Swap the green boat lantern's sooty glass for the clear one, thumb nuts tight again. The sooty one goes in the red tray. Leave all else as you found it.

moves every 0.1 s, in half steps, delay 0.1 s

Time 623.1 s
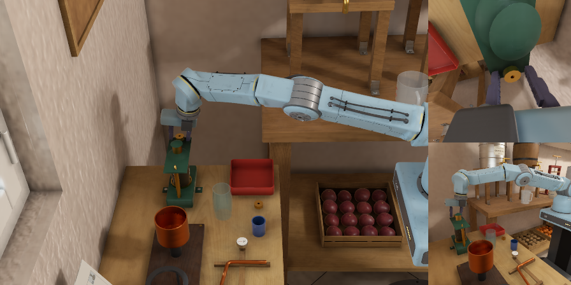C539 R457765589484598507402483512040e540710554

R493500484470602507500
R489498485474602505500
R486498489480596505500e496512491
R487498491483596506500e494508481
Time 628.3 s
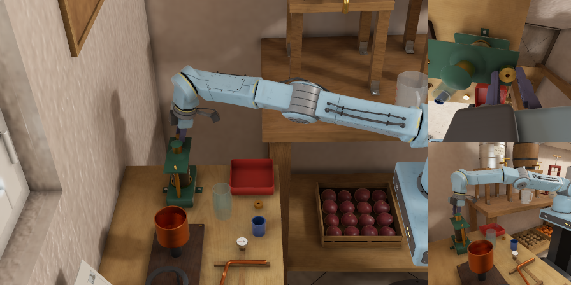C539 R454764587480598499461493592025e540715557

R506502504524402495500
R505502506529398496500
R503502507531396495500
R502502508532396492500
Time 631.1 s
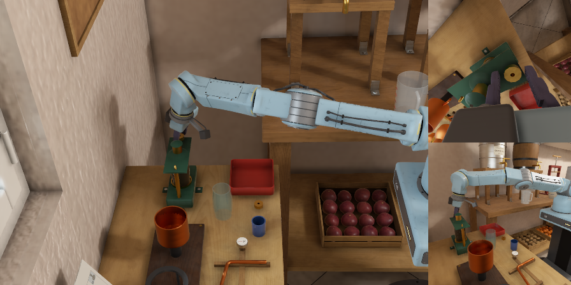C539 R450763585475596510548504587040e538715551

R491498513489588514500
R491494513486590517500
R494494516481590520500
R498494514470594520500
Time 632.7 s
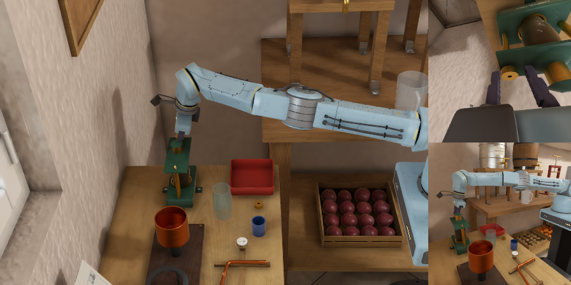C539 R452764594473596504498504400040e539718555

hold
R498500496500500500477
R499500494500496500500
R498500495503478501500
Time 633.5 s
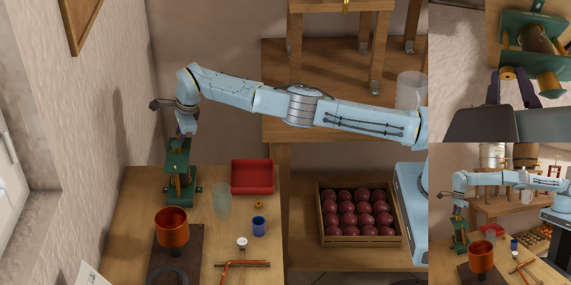C539 R451763593469595500535511407026e539717555

R491496491537402503500
R493498490549402497500
R495500489558402491500
R495504489557402485500
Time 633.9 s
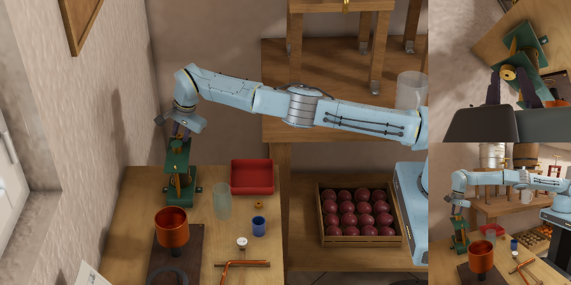C539 R449762591469595505587530461027e539716554

R498506490553402480500
R500508491542400481500
R500508491528404480500
R503508492518406481500
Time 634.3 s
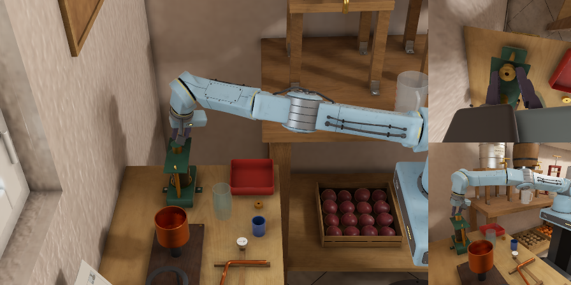C539 R450762589473595518590518539026e538715548

R504510494512408483500
R504508494511410486500
R506508495510408489500e499502512
R506506495508408490500e503502516
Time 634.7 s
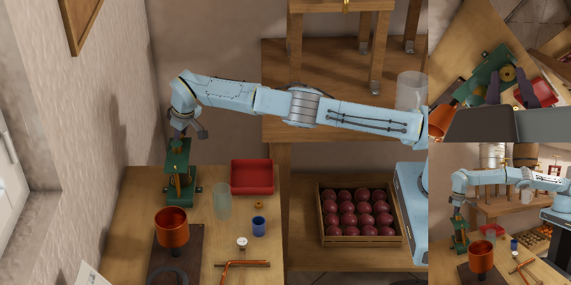C539 R451763587476596510546502589025e539714550

R507506497509408491500e502502519
R506506499510408493500
R506506499513406494500
R507506501515404495500
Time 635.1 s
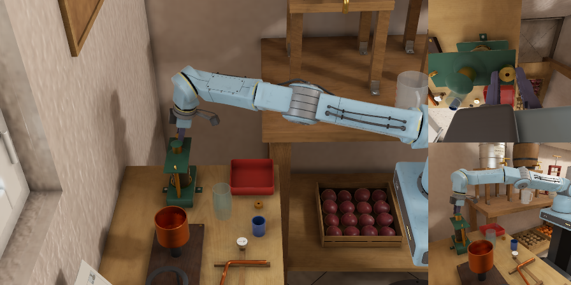C539 R453763587478598501479495598025e539714554

R505506502519402498500
R506506504523402496500
R505504506528400494500
R503504507532396494500
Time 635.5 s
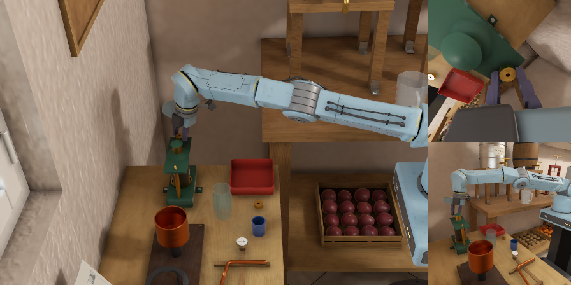C539 R455764588483598500419485557026e540715558

R500504509532394492500
R500502509529398491500
R497502508523404494500
R496504506517416494500
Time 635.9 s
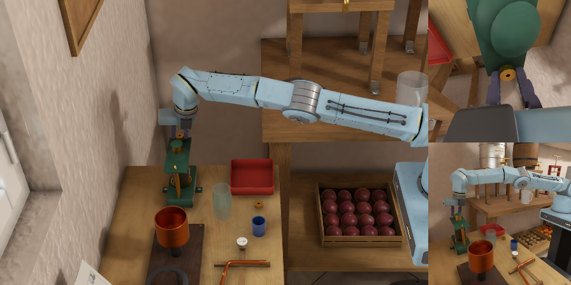C539 R456763591484598511403487481026e540714557

R497504503509440496500
R498504501505466498514
R500504500502486499500
R502504499500502500500
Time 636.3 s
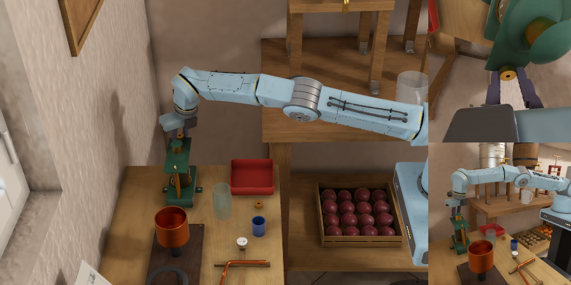C539 R455763592482598512417492445031e540712557

R508502498496524502500
R512502497490546502500
R509502491485574505500
R503502488479594507500
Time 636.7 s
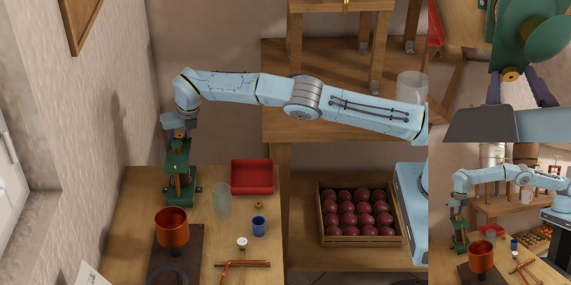C539 R457764591484598511406488467040e540710555

R500502480474602510500e497504488
R496500482469604510500e499506494
R493500484468604508500e498508501
R492498486472602506500e497506499
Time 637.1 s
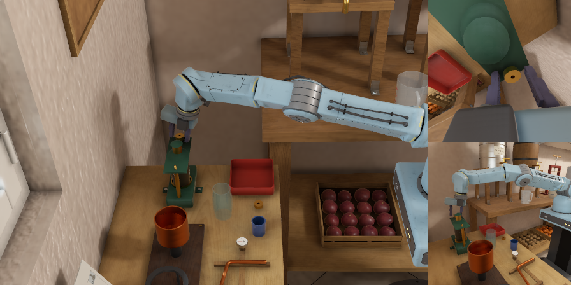C539 R456764587482598503412483544040e540710553

R490500487478600505500
R486498489482596504500
R484496494485594505500
R484498499487594506500
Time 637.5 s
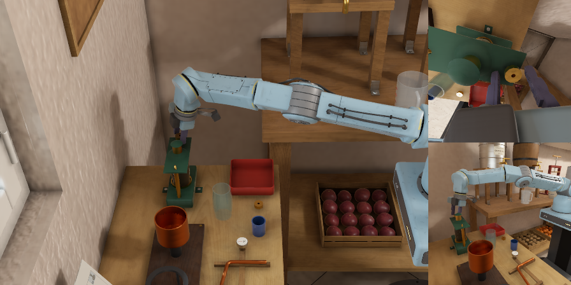C539 R454764585479598500466492594040e539712552

R484498499490590507500
R486500502491588509500
R487500506492588510500
R487496506492588510500
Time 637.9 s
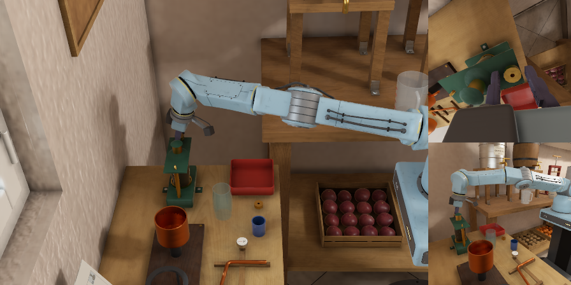C539 R451763585476597508533500595040e539714551

R486496508491586513500
R491498513489584514500
R492496512488586517500
R493496514484588518500
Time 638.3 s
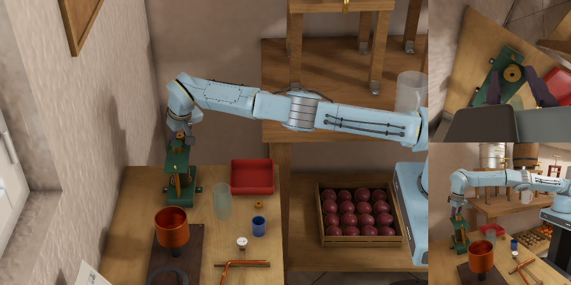C539 R448763587474595517582513555040e538717551

R496496515472590520500
R499494518459594521500
R504496518449594519500
R505498515444594517500
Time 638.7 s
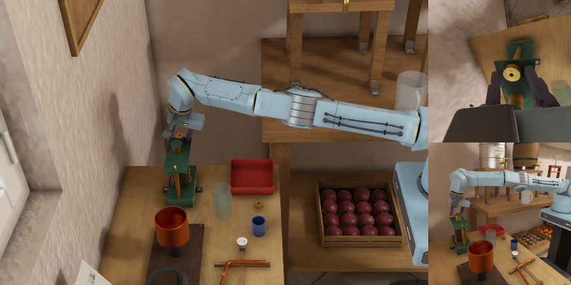C539 R448762591471595512594531485040e539719556

R507502515448596511500e506500517
R510506513453600504500e502504508
R511510510464598499500e497500493
R513504509473598495500e498500486
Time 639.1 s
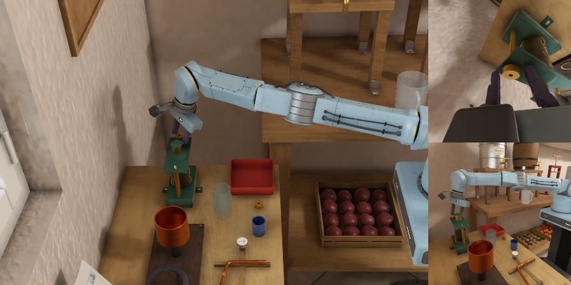C539 R449763594468595499554518418040e540719560

R512502503481584493500
R511504499489564494500
R507502497494538496500
R503500497497516499500
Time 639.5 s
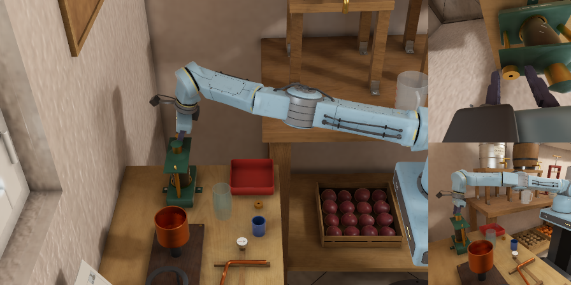C539 R452763594473596504502504400040e539719557

hold
hold
R500500500500498500477
R499500498
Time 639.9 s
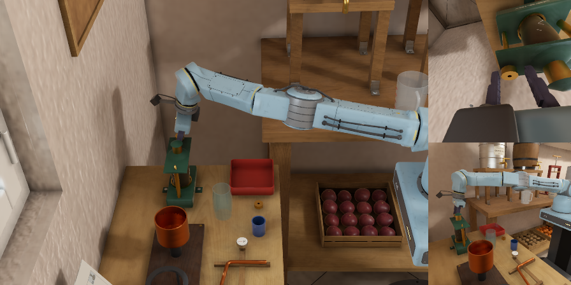C539 R452763594473596504498504400039e539718556

R500500496503496501500
R498500496505480502500
R495500498508458503500
R493498499513432505500
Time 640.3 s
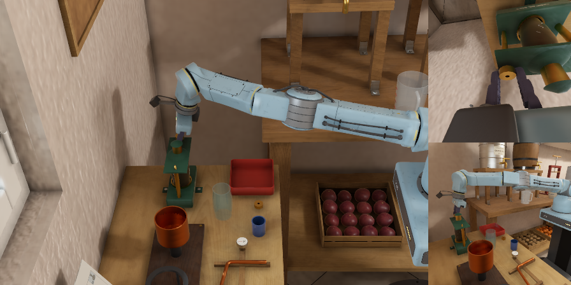C539 R452763593472596503509505401025e539718554

R492498497521416508500
R491498495529408506500
R492498493538404502500
R494498492548402495500
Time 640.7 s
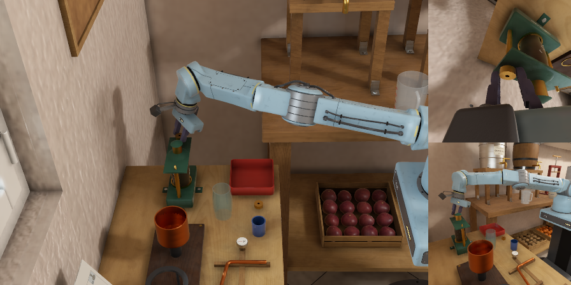C539 R450762592468595498565521427026e539716556

R494500492558402491500
R496504491558402487500
R498506490553400482500e491506460
R500506491543402478500
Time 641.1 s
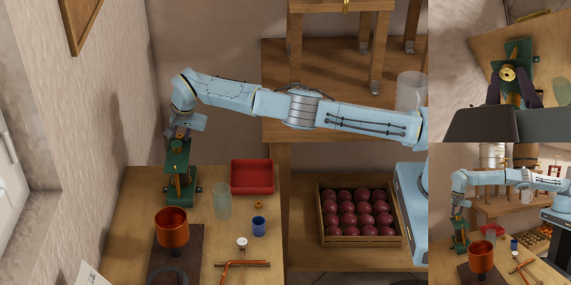C539 R449762590471595514596529501027e538715551

R501506493530404480500
R504504494519406483500
R504506494513408485500
R505506496511410486500
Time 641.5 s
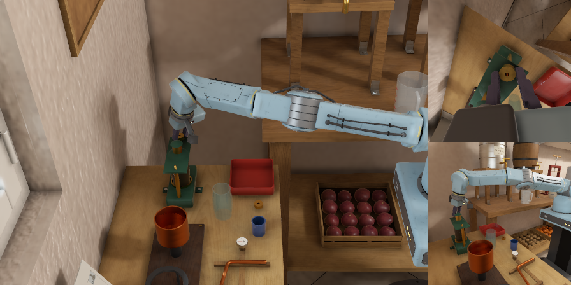C539 R450762588474596515572509569025e538715548

R505506496509410487500
R507504497508410490500
R507504497509408491500
R508504498512406492500
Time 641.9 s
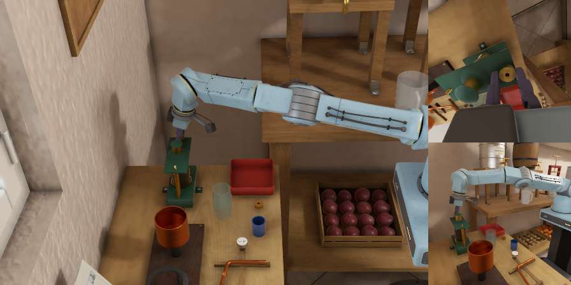C539 R452763587477597504513499599025e539714553

R507504501513406494500
R508504503516404497500
R506504504519402498500
R505504506524400495500
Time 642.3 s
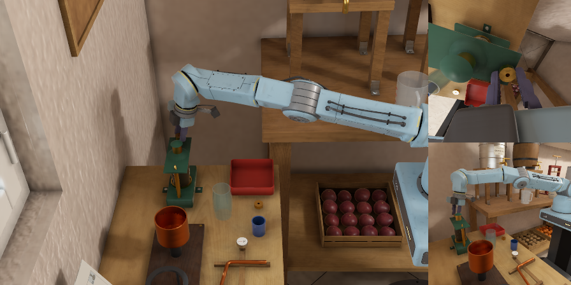C539 R454763588480598498445490583025e540714557

R503504507529398496500
R502504510532396494500
R501502511532396492500e498496481
R498502510530398493500e496490477
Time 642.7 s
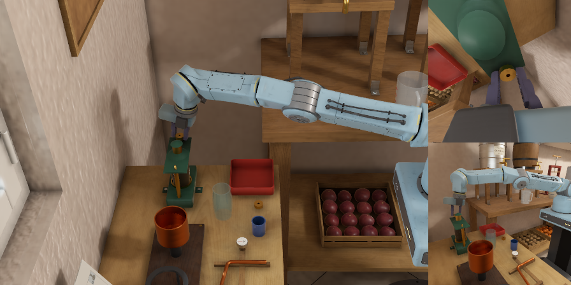C539 R456763590484599506403484519026e540715559

R497502508523404494500
R496502506517418494500
R497502503511440495500
R498504501505464498514
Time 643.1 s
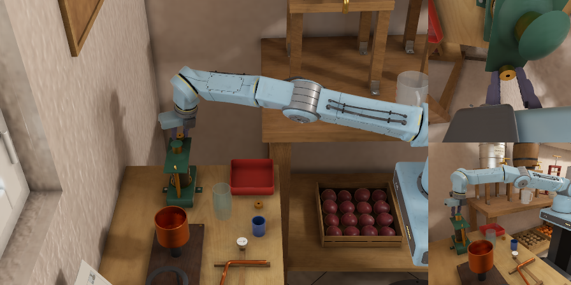C539 R455763592483598512412491453025e540713556

R500504500
R503502501498502501500
R507502501496522502500
R510502498493546503500
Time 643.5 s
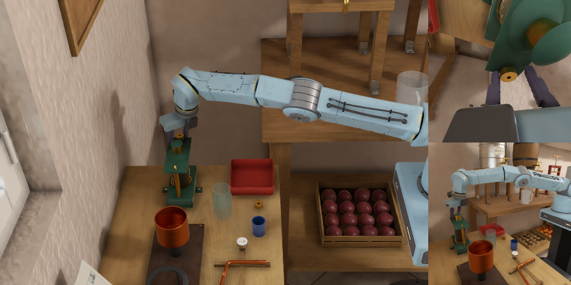C539 R456764592483598512415491447040e540712556

R508502490485576505500
R506502484477596508500
R501502482474602510500
R496500482469604510500
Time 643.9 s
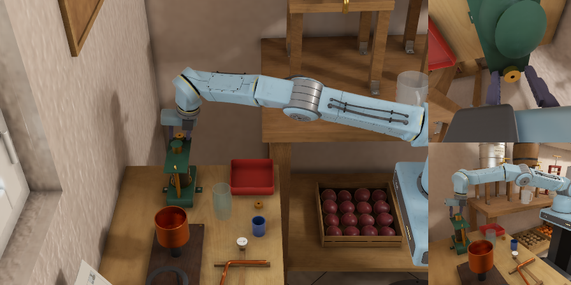C539 R457764590484598508402483505040e540710553

R493500485468604508500
R490498487472602506500
R487498486478600506500
R487498491482596504500
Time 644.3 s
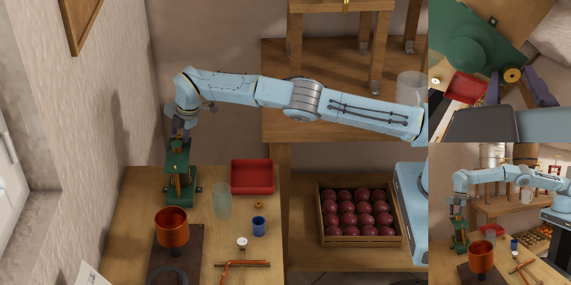C539 R455764586480598500436487576040e540710554

R487498495485594505500
R486498498487592506500
R484498499490588507500
R485498500492586506500
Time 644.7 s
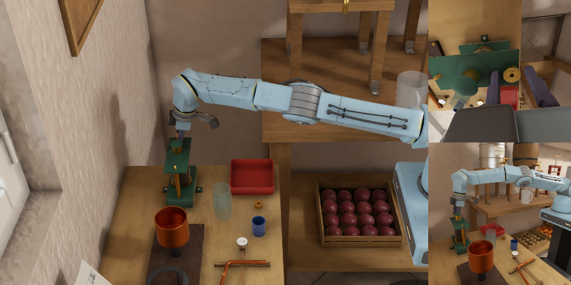C539 R452763585477597503500497600040e539712552

R486500504491586509500
R488500508492586512500
R487496510492586512500
R490496511489584514500
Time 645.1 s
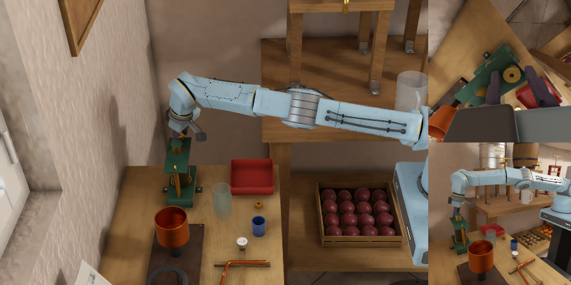C539 R449763586475596513561505579040e538715550

R491498515486586517500e498518501
R494494511482590519500
R495494513472592520500
R499492518459594521500
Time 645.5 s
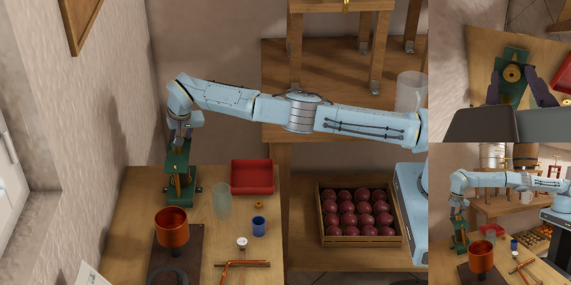C539 R448762589473595518594522524040e538719552

R504496518449594519500
R505500515446592516500
R507504516450592510500
R508506512456590505500
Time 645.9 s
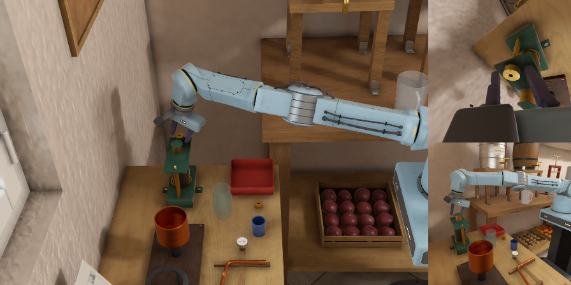C539 R448762593468595503581529449040e540719559

R507506506470572501500
R507504501484546499500
R504502500493522499500
hold
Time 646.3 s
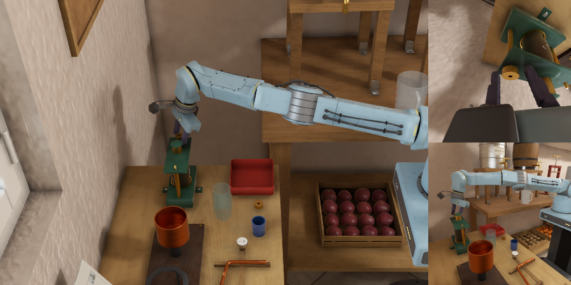C539 R450763593468595499548515414040e540718559

hold
R502500499500500500500
hold
hold
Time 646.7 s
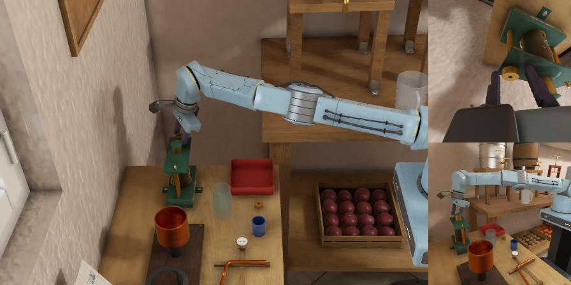C539 R450763594468595499547515413040e540717558

R500502496500500500477
R503502492502496499500
R500500491507480501500e494500481
R496498495514460502500
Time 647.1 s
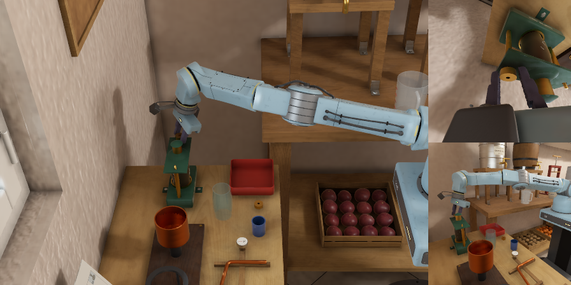C539 R450763593468595499550516415027e539716556

R494498492529432500500
R493498490543410498500
R495498489552404489500
R497498488559402484500
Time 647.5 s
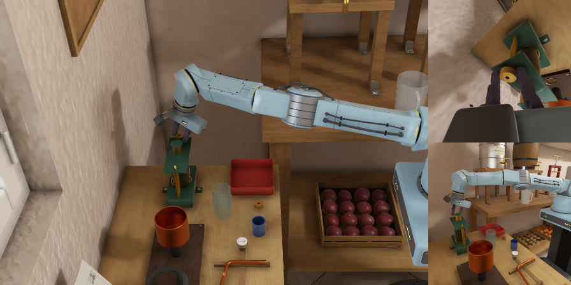C539 R449763591469595505585530458027e539716554

R499500487551400481500
R500502487543400478500
R503502488530402480500
R506502489519406480500
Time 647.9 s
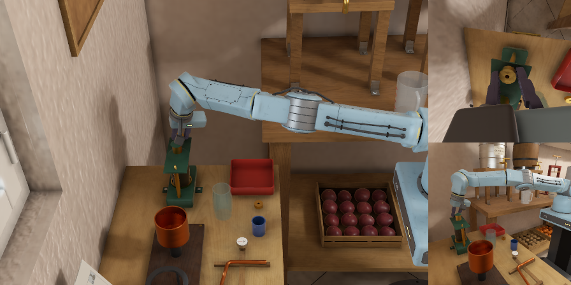C539 R449763589473595518591518537026e538716548

R507500490512408483500
R507502492509410487500
R507502492509412487500
R508502494508410490500e499502518
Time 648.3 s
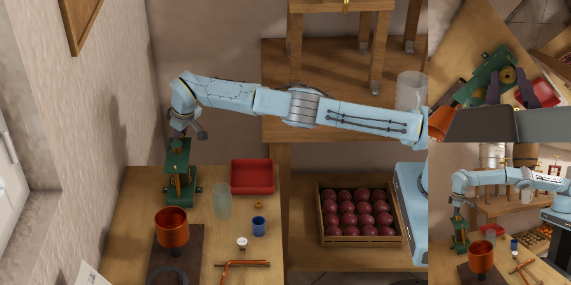C539 R451763587475596510547503588025e539714550

R509500496509408491500
R510500498512406492500
R508500498515406493500
R509500500517406494500
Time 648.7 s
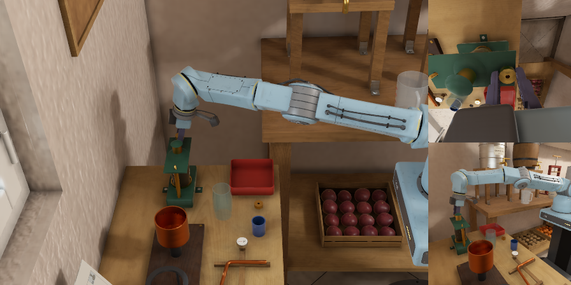C539 R453764587478598500480496598025e539714555

R508500503521406497500
R507500506523404498500
R505500506527400496500
R504500509532398492500
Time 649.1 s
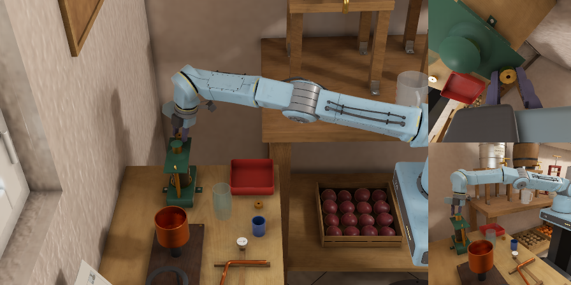C539 R455764588482598500421486559026e540715558

R502498510537398490500
R501496511540398486500
R498496510537404485500
R497494508529416487500
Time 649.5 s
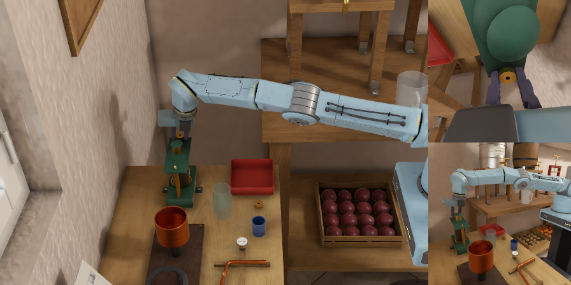C539 R456764591487598516402489484025e539715556

R496496506520436491500e501484473
R497496503514460496500
R498492501508480498500
R500490500
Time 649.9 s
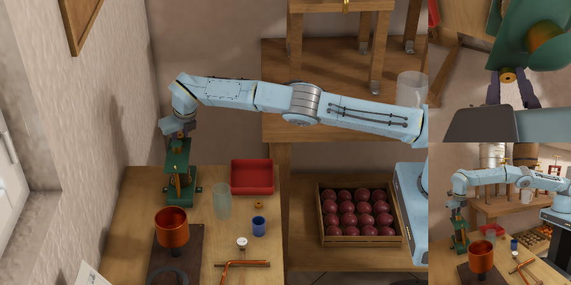C539 R455764592485596523416500446025e539712552

R500488500
hold
hold
hold
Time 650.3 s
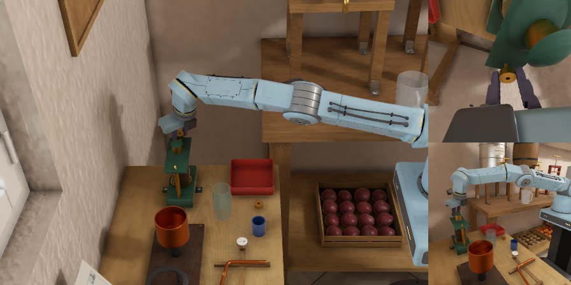C539 R455762592484596524417500444025e539711551

hold
R500488500
R502478499
R514472496500506500500
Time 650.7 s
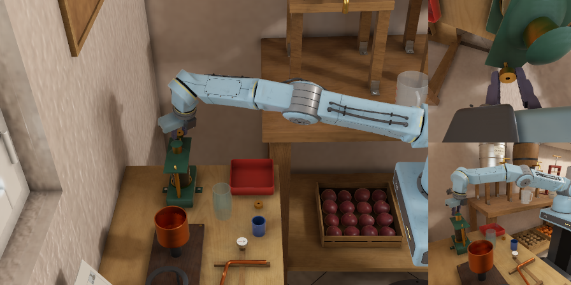C539 R455760592484596524417500445025e539711551

R526474490499514498500
R541472479497524499500
R553476467497532497500
R555488438495542498500
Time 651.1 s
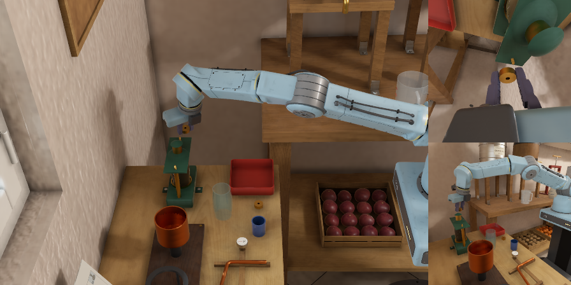C539 R462755589488596524410499456025e541701544

R551506409494550496500e513466404
R542520391494554496500e513486399
R537528384495554498500e513496404
R536530382494554501500e515500407
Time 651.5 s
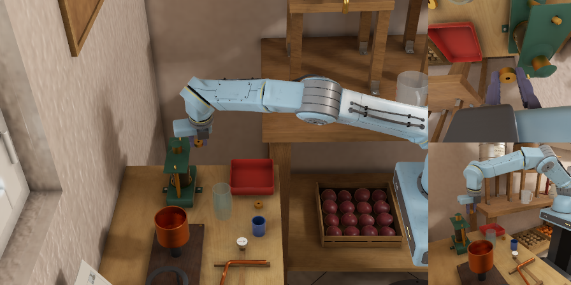C539 R472757569498598521400499492025e544692525

R535528383494552501500e517504413
R534530381494552501500e521506416
R532532387494550501500e521512420
R529544399495546502500e520520427
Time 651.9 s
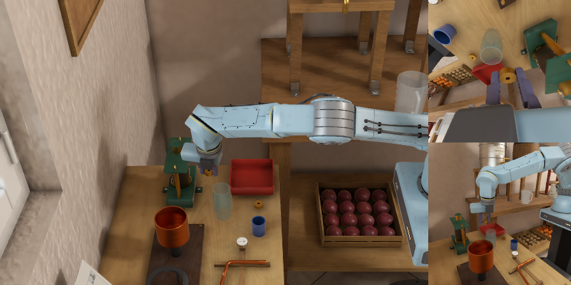C539 R479764543504599516405499531025e548692505

R524560417495538502500e515530441
R516584444496526502500e502546457
R510600469498514501500e494558472
R503602488500506500500
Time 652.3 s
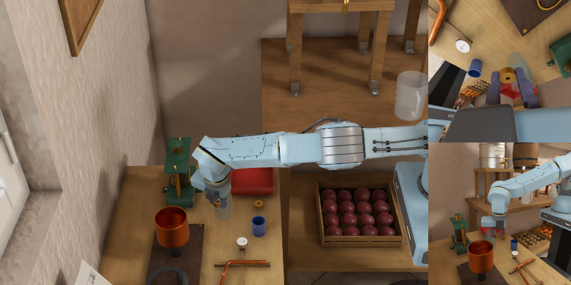C539 R484779527506599511416499554025e551699492

R501592497500502500500
R501566502
R501546502
R500528500
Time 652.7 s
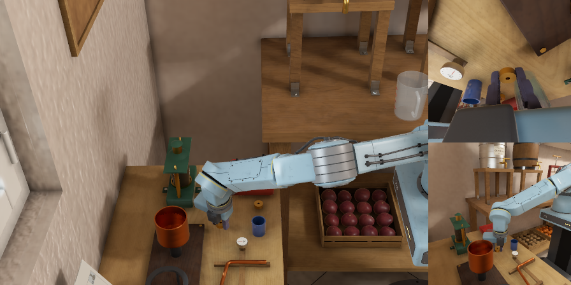C539 R484797526507599511417500555025e548710491

R500518500
R500516500
R500516500500500500512
Re500512496
